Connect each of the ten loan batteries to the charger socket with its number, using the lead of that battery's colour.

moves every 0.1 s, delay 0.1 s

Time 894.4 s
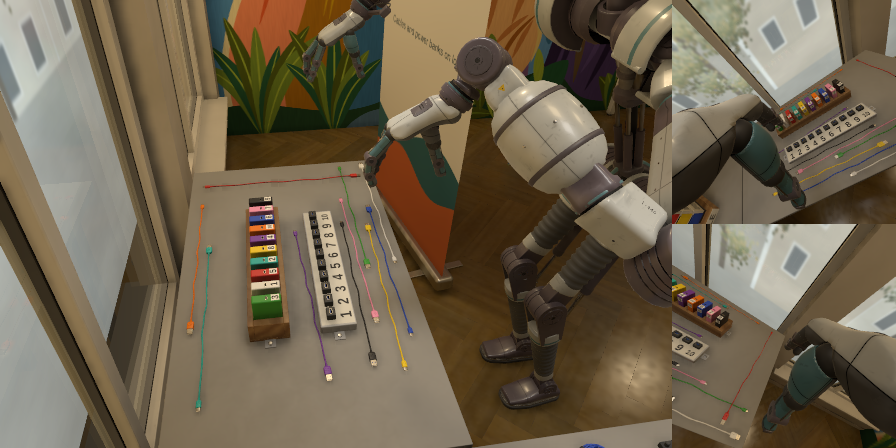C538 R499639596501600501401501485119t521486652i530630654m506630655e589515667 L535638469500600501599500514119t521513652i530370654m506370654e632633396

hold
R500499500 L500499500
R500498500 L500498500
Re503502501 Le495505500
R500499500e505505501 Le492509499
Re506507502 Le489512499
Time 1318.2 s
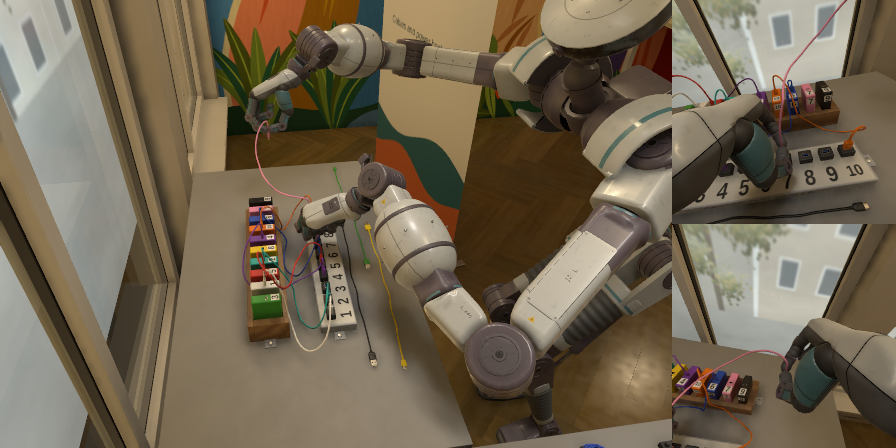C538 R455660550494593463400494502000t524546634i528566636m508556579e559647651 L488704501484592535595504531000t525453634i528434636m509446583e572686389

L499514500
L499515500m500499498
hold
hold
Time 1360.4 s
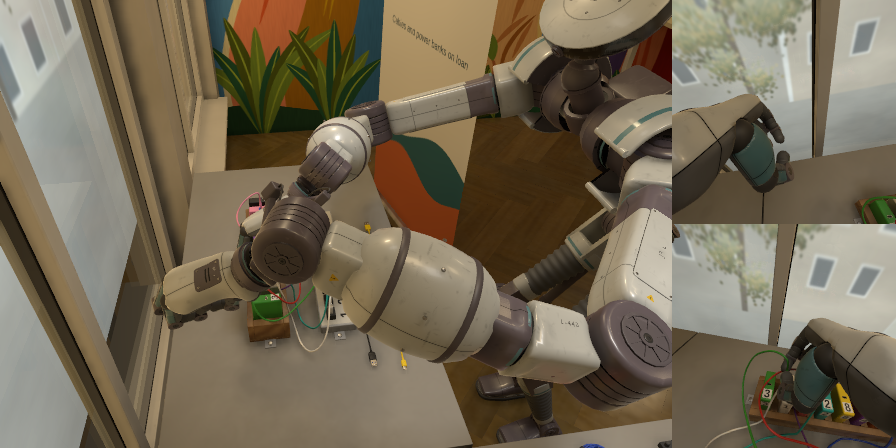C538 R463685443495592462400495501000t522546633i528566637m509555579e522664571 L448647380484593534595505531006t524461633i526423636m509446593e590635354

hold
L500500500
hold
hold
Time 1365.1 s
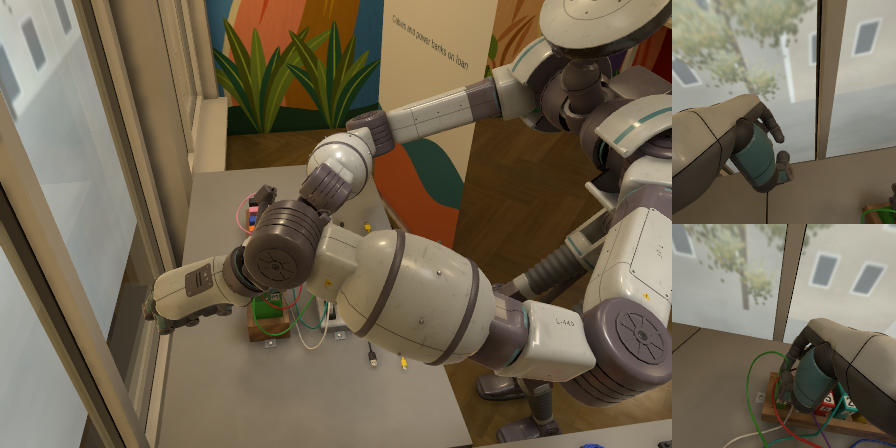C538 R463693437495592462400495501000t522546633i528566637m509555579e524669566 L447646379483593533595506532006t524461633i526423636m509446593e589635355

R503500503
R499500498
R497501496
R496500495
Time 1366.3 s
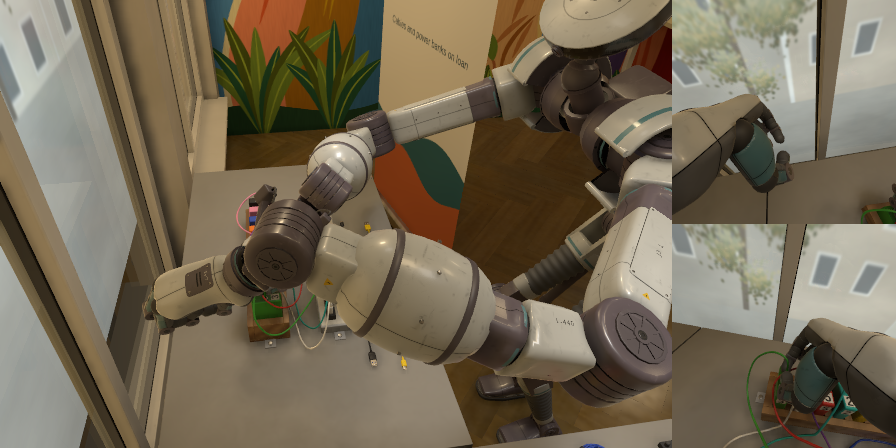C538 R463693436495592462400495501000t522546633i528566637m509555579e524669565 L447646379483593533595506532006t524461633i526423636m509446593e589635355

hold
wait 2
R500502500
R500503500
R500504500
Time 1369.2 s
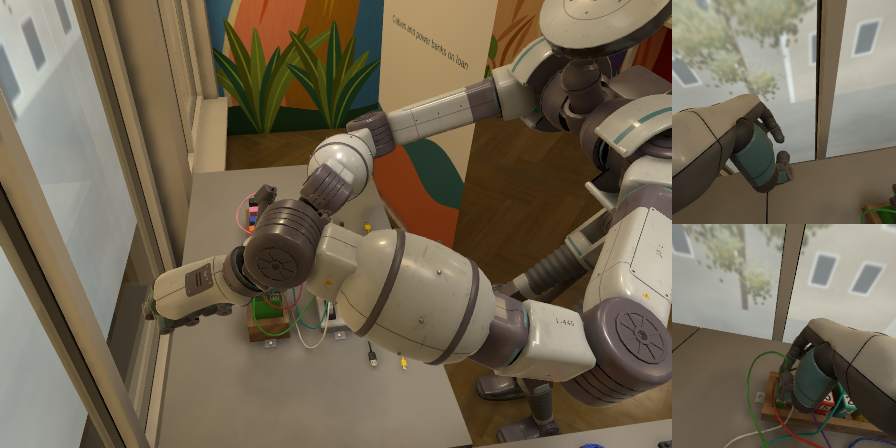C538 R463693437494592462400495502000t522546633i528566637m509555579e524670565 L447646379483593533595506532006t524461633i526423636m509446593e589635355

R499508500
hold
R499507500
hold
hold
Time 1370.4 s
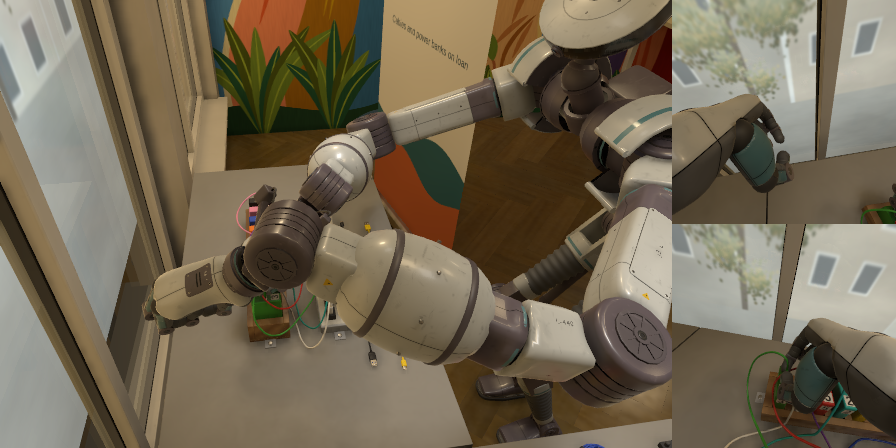C538 R463693437494593463400495502000t522546633i528566637m509555579e524670565 L447647379483593533595506532006t524461633i526423636m509446593e589635355

hold
hold
hold
R500501500
R500503500
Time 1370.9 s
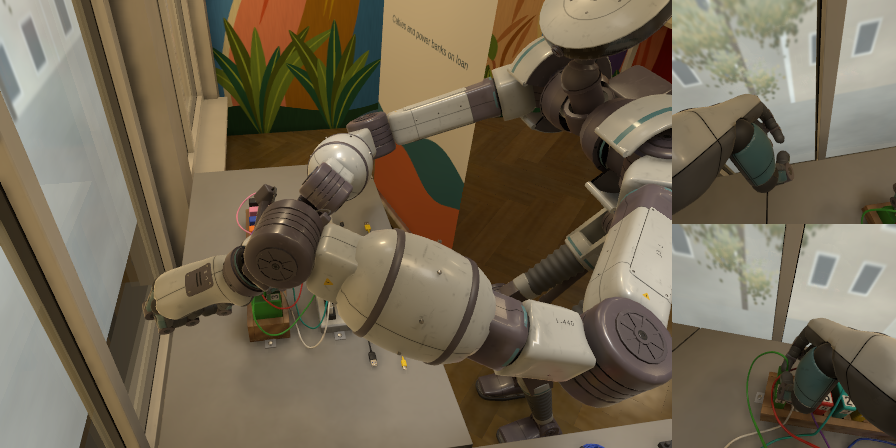C538 R463693437494593462400495502000t522546633i528566637m509555579e524670565 L447646379483593533595506532006t524461633i526423636m509446593e589635355

R500505500
R500506500
R500507500
hold
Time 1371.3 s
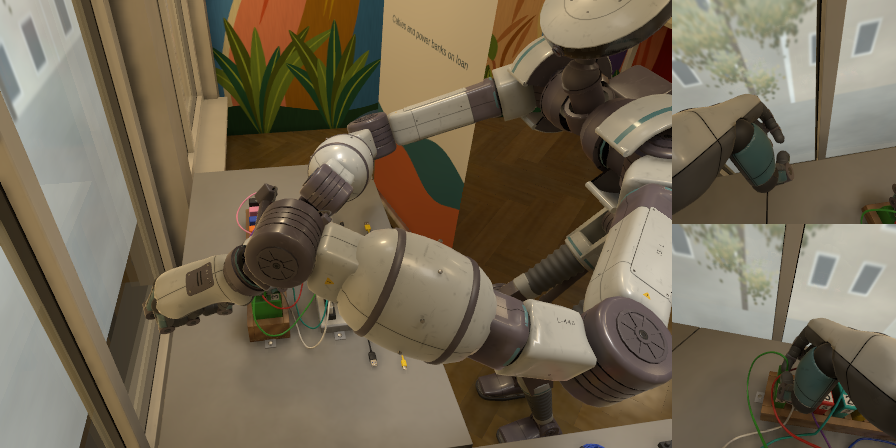C538 R463693437494592462400494502000t522546633i528566636m509555579e524671565 L447646379483593533595506532006t524461633i526423636m509446593e589635355

hold
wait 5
R499499500
R499498500
R499498499
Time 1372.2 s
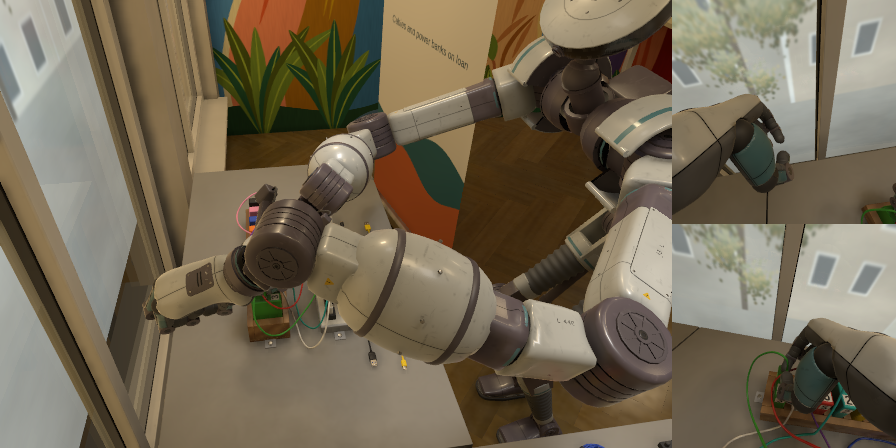C538 R463693437494593463400495502000t522546633i528566637m509555579e524670565 L447646379483593533595506532006t524461633i526423636m509446593e589635355

R500499499
R500499499
hold
hold
hold
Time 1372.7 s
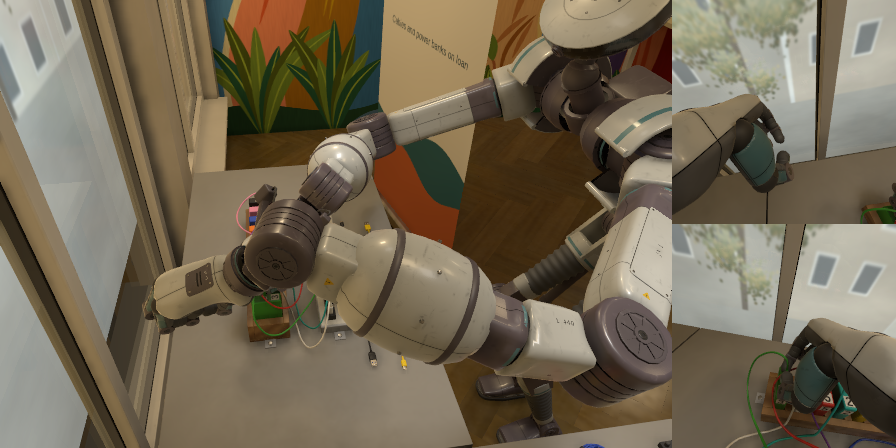C538 R462693436494593462400495502000t522546633i528566637m509555579e524670564 L447646379483593533595506532006t524461633i526423636m509446593e589635355

R500503500
R500505500
R500507500
R500507500
hold
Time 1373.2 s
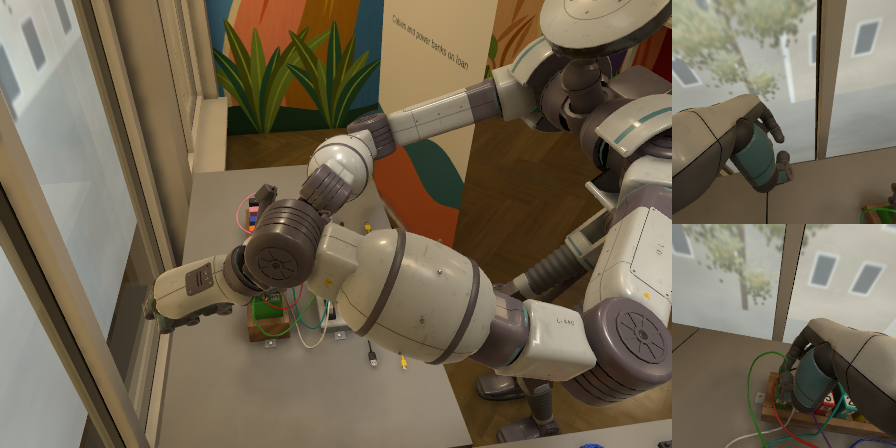C538 R463693436494592462400494502000t522546633i528566636m509555579e524671564 L447646379483593533595506532006t524461633i526423636m509446593e589635355

hold
R499508500
hold
R500507500
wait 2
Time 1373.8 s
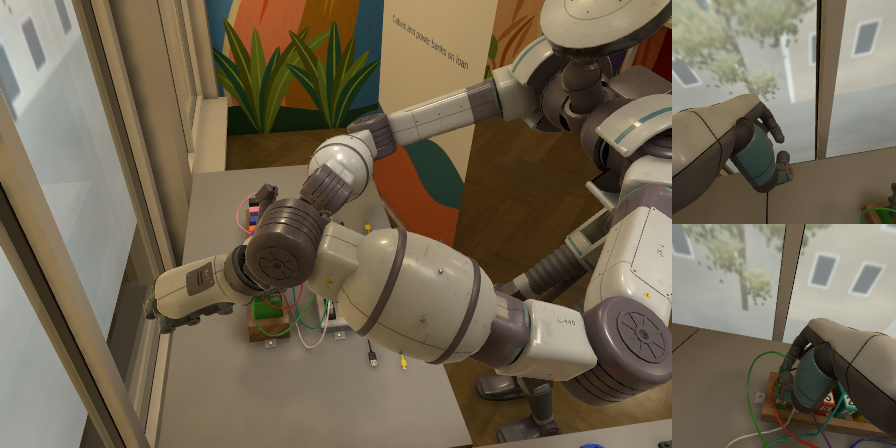C538 R463693437494592462400494502000t523546633i528566636m509555579e524671565 L447646379483593533595506532006t524461633i526423636m509446593e589635355

hold
R499499500
R500498500
R501498499
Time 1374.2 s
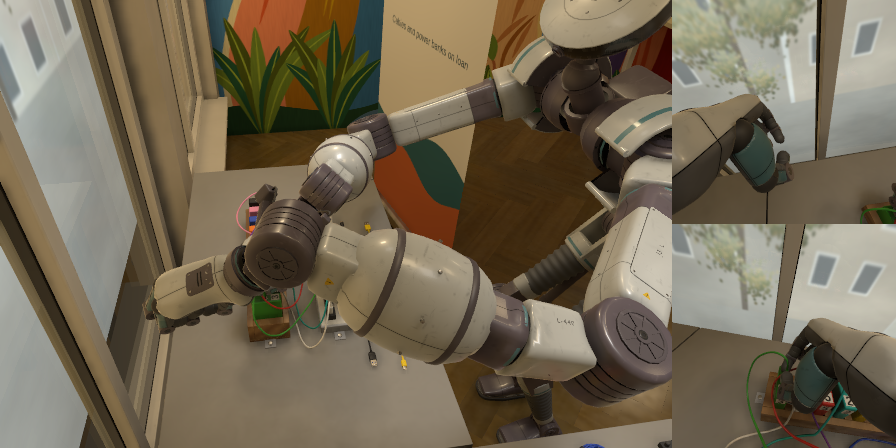C538 R462693437494592462400495502000t522546633i528566637m509555579e524671564 L447646379483593533595506532006t524461633i526423636m509446593e589635355

R502500499
hold
hold
R500500500
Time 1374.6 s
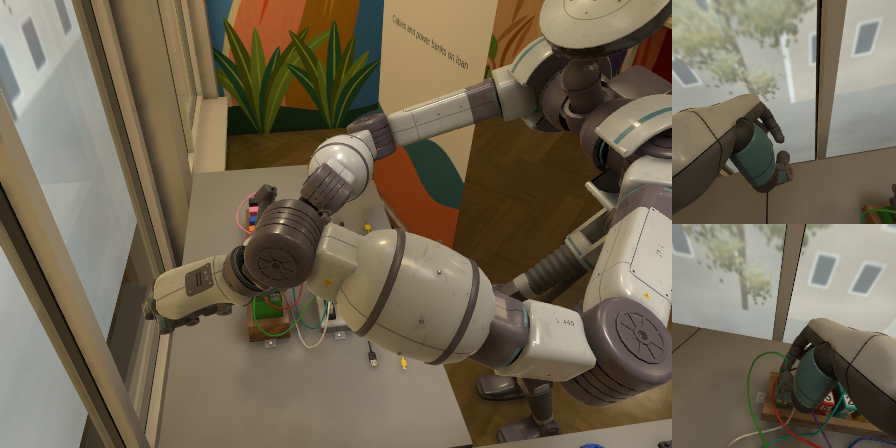C538 R463693436494592462400495502000t522546633i528566637m509555579e524671564 L447646379483593533595506532006t524461633i526423636m509446593e589635355

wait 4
R500502500
R500503499
R500504499
R500504500
hold
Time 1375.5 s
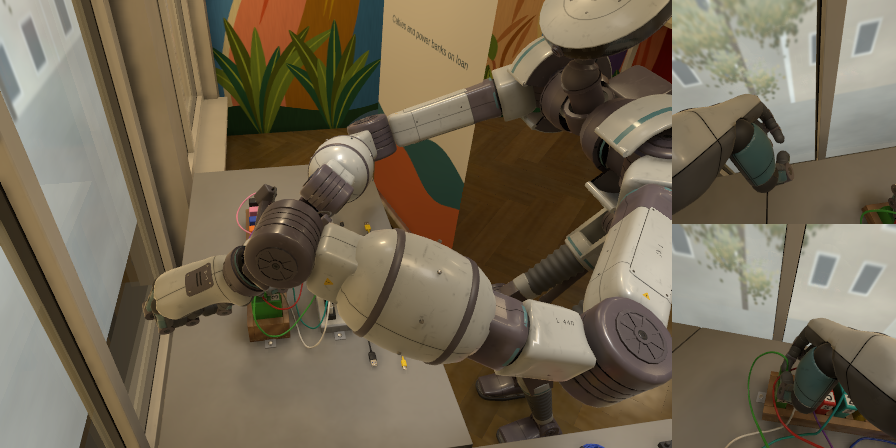C538 R463693436494592462400495502000t522546633i528566637m509555579e524671564 L447646379483593533595506532006t524461633i526423636m509446593e589635355

R500503500
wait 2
R500504500
R500505500
R500506500
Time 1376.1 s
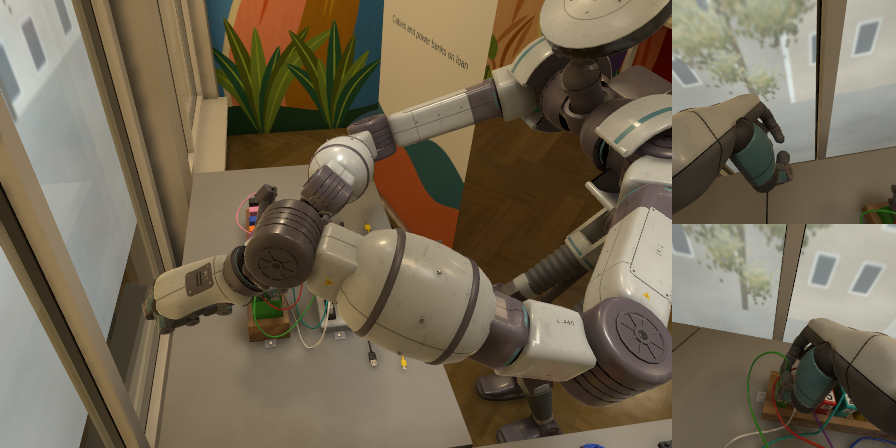C538 R463694436494592462400494502000t522546633i528566637m509555579e524672564 L447646379483593533595506532006t524461633i526423636m509446593e589635355

R500506500
R500506500
R500507500
hold
hold
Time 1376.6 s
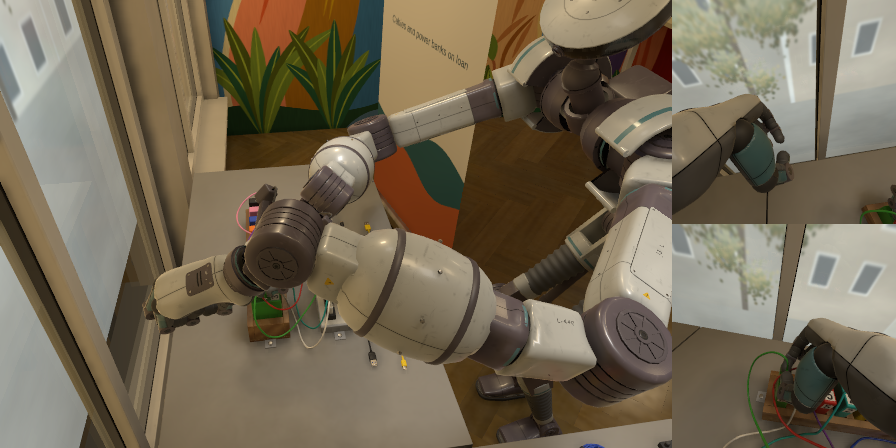C538 R463694436494592462400494502000t522546633i528566636m509555579e525672564 L447646379483593533595506532006t524461633i526423636m509446593e589635355

hold
R500508500t506526484i506475481m500501499
R500510500
R500511500
R500510500
R500510500
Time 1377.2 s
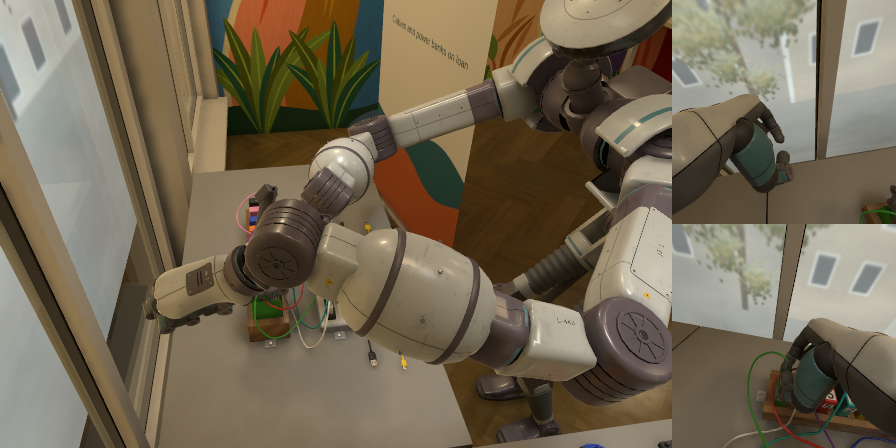C538 R463695436494592462400494502000t522546633i528566636m509556578e525673564 L447646379483593533595506532006t524461633i526423636m509446593e589635355

hold
hold
R500505500t505524486i505477483m500499502 L514508502500505500500t500502500i500498500
R500502500t504513492i503489491m500499506 L530515505500511499500
R500501500t502500498i500504497m500500509 L542519506500515499500
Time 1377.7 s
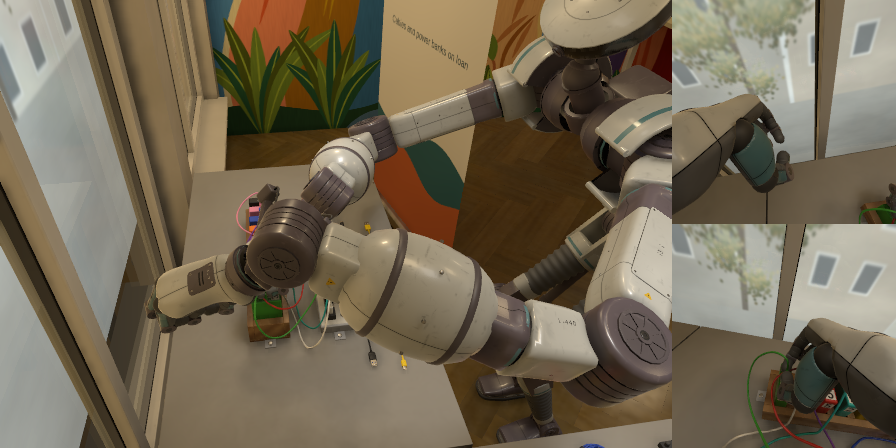C538 R463695436494592462400495502000t523546633i528566636m509556579e525673564 L451648380485593534596506527008t524462633i526422636m509446593e595637352

Rt501494500i498510499m500499512 L547519508501518500500
R500500500t500493501i494512501m500499511 L551521509501519499500e541507482
R500498501t500493501i496508501m500499509 L551521510501519499500e540504484
R500487505t500497501i498502501m500500506 L551522510501519499500e537505487
